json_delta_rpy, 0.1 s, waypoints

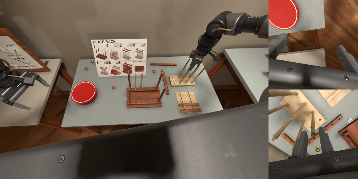R 519 -478 1008, -1 0 -100, -79 62 1, 26. L 402 380 1133, 0 0 -100, -87 50 0, 110. Base. Head -11 61. Camera 115 -12 1573, 47 -9 -88, -18 -98 0

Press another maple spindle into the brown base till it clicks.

{"right": {"position": {"x": -0.2, "y": 0.0, "z": -12.3}, "rotation": {"roll": -0.1, "pitch": -0.2, "yaw": 0.0}, "grip": 0.00}, "left": {"position": {"x": -0.2, "y": -0.4, "z": 0.7}, "rotation": {"roll": -0.3, "pitch": -0.1, "yaw": -0.1}}, "base": {"forward": 0.5, "left": 0.0, "turn_left": 0.0}}
